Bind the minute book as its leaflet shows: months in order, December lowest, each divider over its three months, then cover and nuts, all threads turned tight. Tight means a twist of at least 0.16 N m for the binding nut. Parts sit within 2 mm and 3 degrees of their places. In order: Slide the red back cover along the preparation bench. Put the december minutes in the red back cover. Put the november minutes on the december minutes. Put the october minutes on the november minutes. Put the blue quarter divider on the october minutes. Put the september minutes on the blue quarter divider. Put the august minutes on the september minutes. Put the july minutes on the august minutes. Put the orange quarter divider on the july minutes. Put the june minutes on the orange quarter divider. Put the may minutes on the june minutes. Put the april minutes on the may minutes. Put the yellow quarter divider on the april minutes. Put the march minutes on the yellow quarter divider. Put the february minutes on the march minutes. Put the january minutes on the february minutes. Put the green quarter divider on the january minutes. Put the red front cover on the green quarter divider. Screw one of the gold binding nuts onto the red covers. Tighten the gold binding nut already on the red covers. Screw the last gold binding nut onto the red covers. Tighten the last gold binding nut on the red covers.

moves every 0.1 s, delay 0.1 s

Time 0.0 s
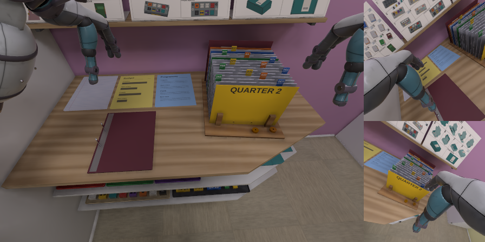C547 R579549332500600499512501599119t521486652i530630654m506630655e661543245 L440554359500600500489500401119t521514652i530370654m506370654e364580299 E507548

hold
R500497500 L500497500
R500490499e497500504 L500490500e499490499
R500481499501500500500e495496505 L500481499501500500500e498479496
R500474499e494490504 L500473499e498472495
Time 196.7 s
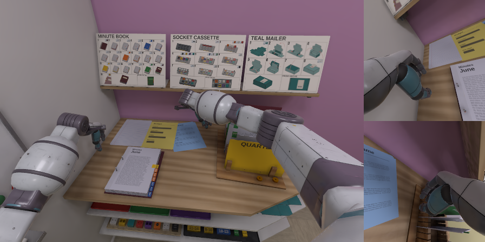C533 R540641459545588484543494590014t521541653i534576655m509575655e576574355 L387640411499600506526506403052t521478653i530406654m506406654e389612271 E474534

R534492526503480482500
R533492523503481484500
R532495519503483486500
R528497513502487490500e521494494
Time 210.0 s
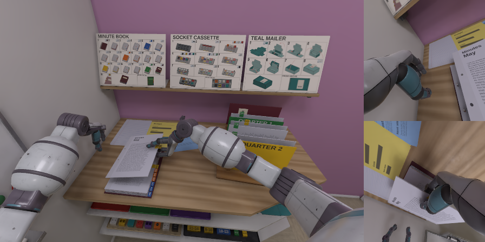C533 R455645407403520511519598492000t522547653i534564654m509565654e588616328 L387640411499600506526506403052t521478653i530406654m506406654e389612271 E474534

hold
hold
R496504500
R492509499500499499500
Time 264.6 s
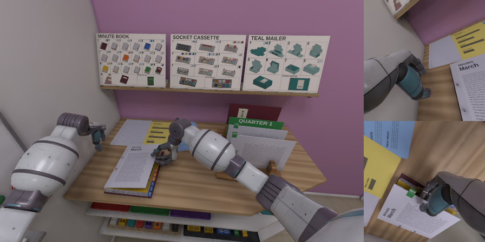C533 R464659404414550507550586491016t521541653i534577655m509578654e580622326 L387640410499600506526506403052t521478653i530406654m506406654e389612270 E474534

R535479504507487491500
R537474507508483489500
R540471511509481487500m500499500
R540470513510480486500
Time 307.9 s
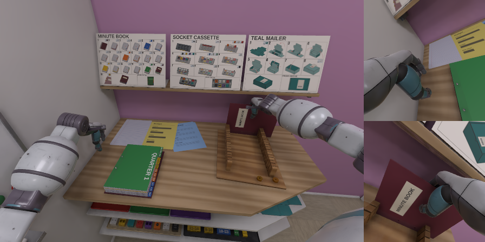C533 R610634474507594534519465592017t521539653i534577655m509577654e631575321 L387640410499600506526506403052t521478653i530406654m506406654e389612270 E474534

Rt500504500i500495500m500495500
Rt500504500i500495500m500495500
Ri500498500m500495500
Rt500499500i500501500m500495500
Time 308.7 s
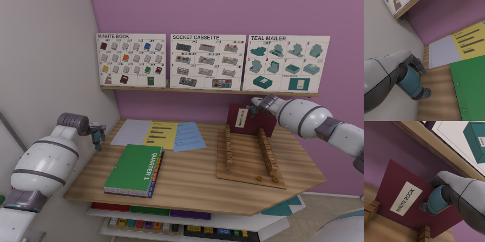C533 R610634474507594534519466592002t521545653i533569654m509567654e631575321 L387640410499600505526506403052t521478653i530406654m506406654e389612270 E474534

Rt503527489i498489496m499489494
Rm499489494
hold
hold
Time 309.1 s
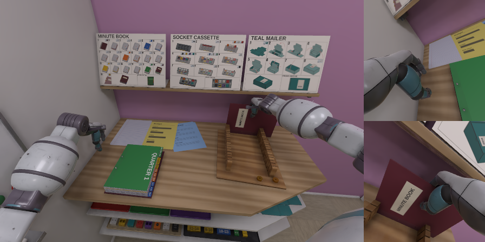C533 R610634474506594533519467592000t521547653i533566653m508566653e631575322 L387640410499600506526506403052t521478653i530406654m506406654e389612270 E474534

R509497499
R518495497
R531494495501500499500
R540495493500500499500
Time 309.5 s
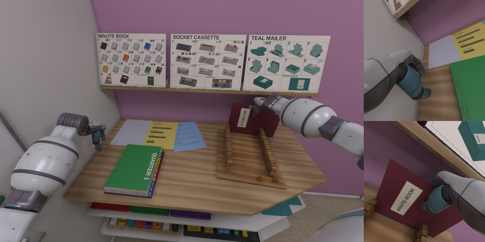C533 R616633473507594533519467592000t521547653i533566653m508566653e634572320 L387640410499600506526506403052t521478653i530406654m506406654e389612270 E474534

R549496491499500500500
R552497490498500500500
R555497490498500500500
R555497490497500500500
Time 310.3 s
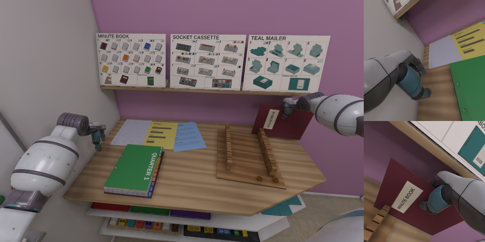C533 R663631463505597524519475595000t521547652i533567653m508566653e641563314 L387640410499600506526506403052t521478653i530406654m506406654e389612270 E474534

R552498488496501500500
R547497485497501500500
R536493476497500500500
R523487468497500500500
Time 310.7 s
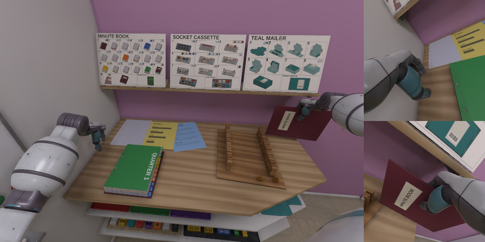C533 R679630456504598520520480596000t522547652i533567653m508566653e642562313 L387640410499600505526506403052t521478653i530406654m506406654e389612270 E474534

R508477461497501501500
R495468458497501501500
R486459459497501502500e520424466 Le500499500
R481454462497502503500
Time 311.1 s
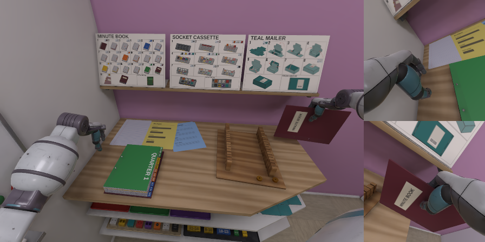C533 R678615439503599517522483596000t522547652i533567653m508566653e652536299 L387640411499600506526506403052t521478653i530406654m506406654e389612271 E474534

R475457468496503504500t502525490m500490496
R468465474495504505500
R457476483495505507500
R447484490494506508500
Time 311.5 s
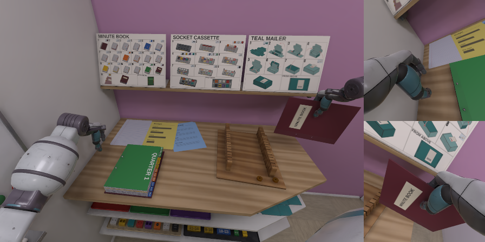C533 R667603430498599512528489595000t522548652i533567653m510566653e653514290 L387640410499600505526506403052t521478653i530406654m506406654e389612271 E474534

R439492495493507508500e494484504
R437494497493507508500e494490507
R435496498494507508500e495497509
R436497497494508508500e496504510
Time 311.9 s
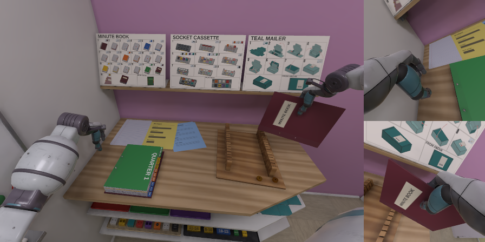C533 R640600428488599504539501592000t522548652i533567653m510566653e651509293 L387641411499600505526505403052t521478653i530406654m506406654e389612271 E474534

R437496497494508509500e497508511
R437497497493508509500e498515513
R438500497493508510500e499522514
R440504496493509510500e499532517
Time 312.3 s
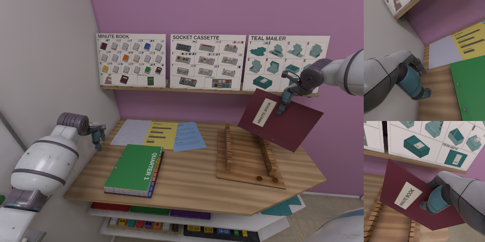C533 R613600426475597498549515586000t522548652i533567653m510566653e650515298 L387640411499600506526506403052t521478653i530406654m506406654e389612271 E474534

R451505496493508509500e499532515
R465503497495506507500e499528512
R473502498496505506500e499524510
R475505496496505506500e498517509
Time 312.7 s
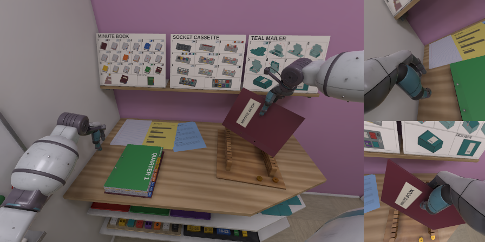C533 R595601425465593493555527579000t522548652i533567653m510566653e649527303 L387640411499600505526506403052t521478653i530406654m506406654e389612271 E474534

R473505496496505506500e492492512
R466504497495506507500e483462516
R461505496494507508500e475450521
R456507495493508509500e475463522
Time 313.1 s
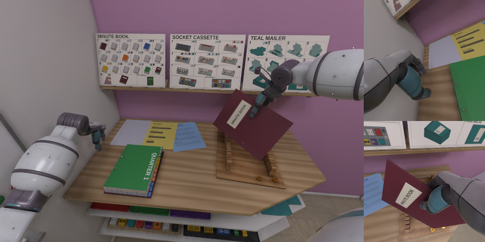C533 R581604423455589490559538571000t522548652i533567653m510566653e643515310 L387640411498600506526506403052t521478653i530406654m506406654e388612271 E474534

R450509494492510511500e476478523
R444511493492511512500
R441512493491512513500
R439511493491512513500
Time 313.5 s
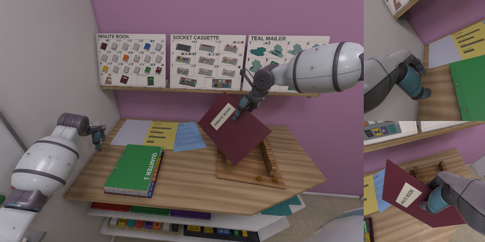C533 R557608420440579489562555556000t522548652i533567653m510566653e632508320 L387641410499600505526506403052t521478653i530406654m506406654e389612270 E474534

R439511492491512513500t501526489
R439513491491511513500
R441516490492511512500
R442518489492510511500
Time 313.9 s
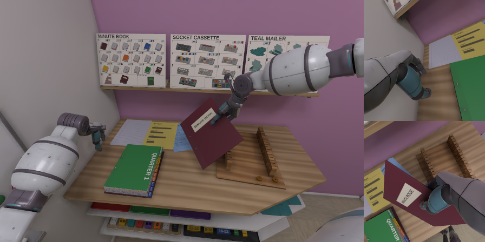C533 R528615416424564491558573536000t522548652i533567653m510566653e620506331 L387640411499600505526506403052t521478653i530406654m506406654e389612271 E474534

R443520487493509510500
R443522487494509510500e466500524
R443523487494509510500e462501525
R443523486494509509500
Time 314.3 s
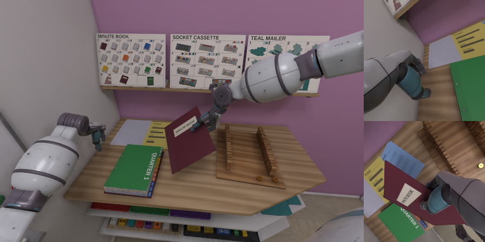C533 R506623411416554495552582523000t521548652i533567653m510566653e605506341 L387640411498600505526506403052t521478653i530406654m506406654e389612271 E474534

R443523486494509509500
R443523487494509509500
R443523487494508510500
R444523487494508510500
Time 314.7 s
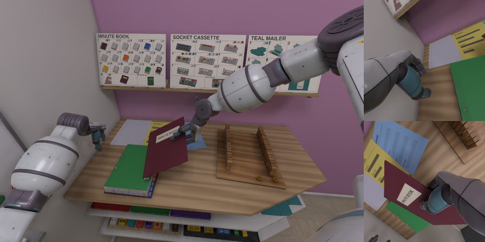C533 R481633405410543501543590509000t521548652i533567653m510566653e589512351 L387640410499600505526506403052t521478653i530406654m506406654e389612270 E474534

R446523487494508509500e468523517
R449521488494508508500
R457517490495507507500i499492497
R469512493497505506500
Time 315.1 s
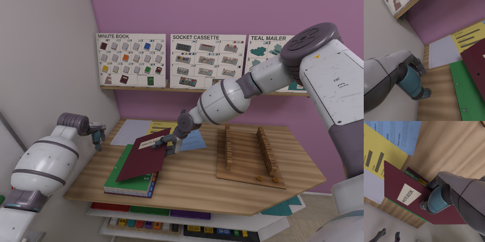C533 R459642400406533508533594496000t522548652i533567653m510566653e575521357 L387640410499600505526506403052t521478653i530406654m506406654e389612270 E474534

R485505497
R497501500500501501500
hold
hold
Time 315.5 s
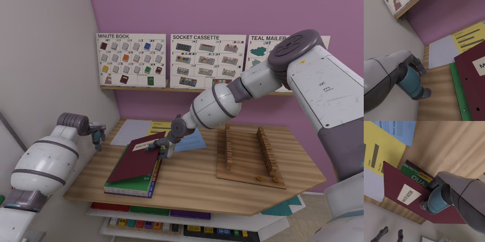C533 R455643400405531510530595495000t522547652i533566653m510566653e572522359 L387640411499600506526506403052t521478653i530406654m506406654e388612271 E474534

R501500500
R500499500
R500497500 L500498500
R500497500501500501500 L500497500
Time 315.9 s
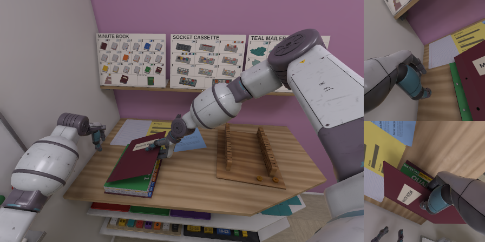C533 R455643400405531510530595495000t522547652i533566653m510566653e572522358 L387640410499600506526506403052t521478653i530406654m506406654e389612270 E474534

Re502499502 L500497500e497506502
R501499500e502499504 Le495512503
Re502499505 Le494516504
Re503496503 Le493513505
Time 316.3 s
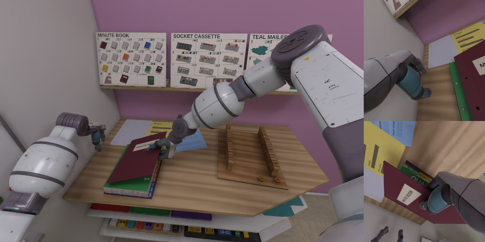C533 R457640396405530510530595495000t522547652i533566653m510566653e574518356 L389637407499600505526505403052t521478653i530406654m506406654e389613268 E474534

Re502498503 L499494501e493513506
Re502501504 Le493517506
Re503501503 Le492519507
Re504501502 Le492518508
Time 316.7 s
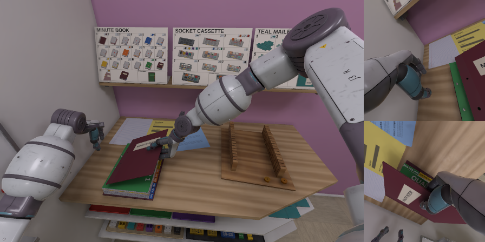C533 R460630390405530510530595495000t522547652i533566653m510566653e577508351 L392627400499600506526506403052t521478653i530406654m506406654e389611264 E474534

Re504503501 L500499500e493518508
Re505504500 Le494517508
R499498500e506505499 Le495517508
Re506507499 L500499499e495516508
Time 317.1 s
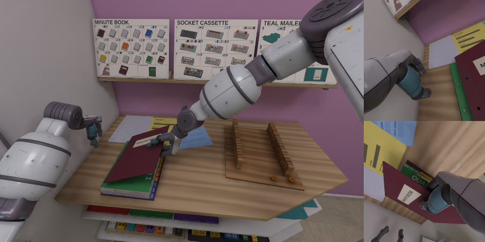C533 R462621385405530510530595495000t522547652i533566653m510566653e581500346 L395618395499600506526506403052t521478653i530406654m506406654e389609262 E474534

R500500500e506507498 Le495515507
Ri499493498e506506498 L500499500e496513507
R500500499e506507498 L500501500e497512506
Re505506498 Le498510505
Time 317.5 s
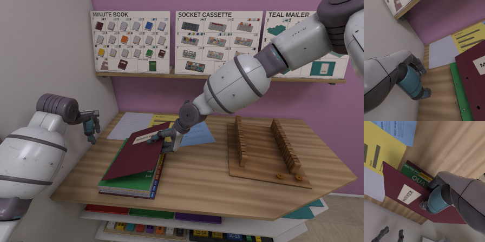C533 R464613381405530510530595495000t522547652i534567654m510566653e584494342 L396610392499600506526506403052t521478653i530406654m506406654e389607262 E474534

R500501500e504506499 L500501500e498508505
Re503506499 Le498507504
hold
L500501500
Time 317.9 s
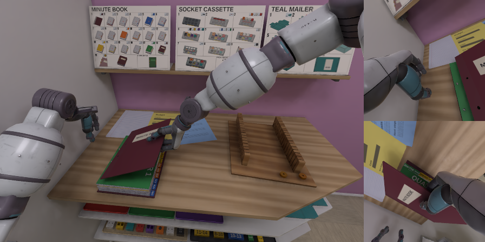C533 R464609380405530510530595495000t522547652i534567654m510566653e585492340 L397607391499600506526506403052t521478653i530406654m506406654e389607262 E474534

hold
R501501499499500500500 L500502499
hold
R500501500
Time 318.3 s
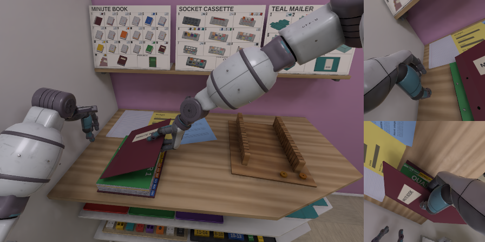C533 R464610380405530510530595495000t522547652i534567654m510566653e586492341 L397607391499600506526506403052t521478653i530406654m506406654e388607262 E474534

hold
R498502500501500501500
R494506499501500503500
R490511499502499504500
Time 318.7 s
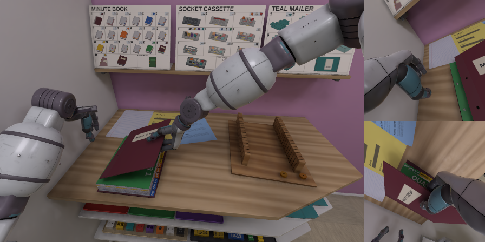C533 R463611380405528510528596496000t522548652i534567654m510566653e585493342 L397607391499600506526506403052t521478653i530406654m506406654e389607262 E474534

R488515500503499505500
R487515500503499506500
R488514499502500506500
R491510500502500505500
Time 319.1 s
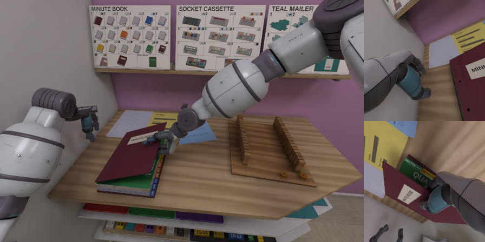C533 R457617380403521510521598500000t522548652i534567654m510566653e582501345 L397607391499600505526506403052t521478653i530406654m506406654e389607262 E474534

R495504500
hold
R501500499t502527489m498491496
hold
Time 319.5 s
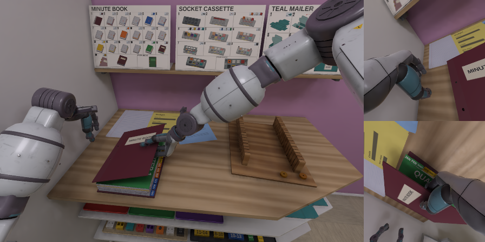C533 R456618380402519510520598501000t522548652i534567654m509566653e581502346 L397607391499600506526506403052t521478653i530406654m506406654e389607262 E474534

hold
R500502501
R500504501
R500505500
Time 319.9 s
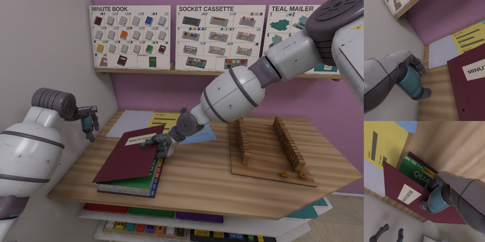C533 R456619380402520510520598501000t522548653i534567654m509566654e581503346 L397607391499600506526506403052t521478653i530406654m506406654e389607262 E474534

R500504500500501500500
R501504500500501499500
R500504500500500499500
hold
